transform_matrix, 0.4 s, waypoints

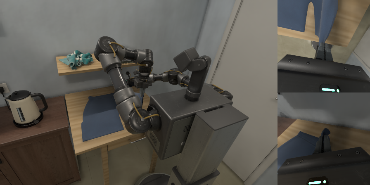R 772 125 931, 73 52 -45, 58 -81 0, 4. L 394 78 1053, 1 0 -100, 3 -100 0, 3. Base. Camera -365 487 1623, 75 -38 -54, -41 -91 7
right matrix: 0.367 0.581 0.727 0.772 0.258 -0.814 0.520 0.125 0.894 -0.003 -0.448 0.931; gripper: 0.004
left matrix: 1.000 0.030 0.008 0.394 0.030 -1.000 -0.003 0.078 0.008 0.003 -1.000 1.053; gripper: 0.003
base: 0.000 0.000 0.000

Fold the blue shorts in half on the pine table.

right matrix: 0.392 0.563 0.728 0.771 0.269 -0.826 0.495 0.167 0.880 0.002 -0.475 0.940; gripper: 0.002
left matrix: 0.999 0.032 0.003 0.394 0.032 -0.999 0.004 0.156 0.003 -0.004 -1.000 1.070; gripper: 0.002
base: 0.000 0.000 -0.001
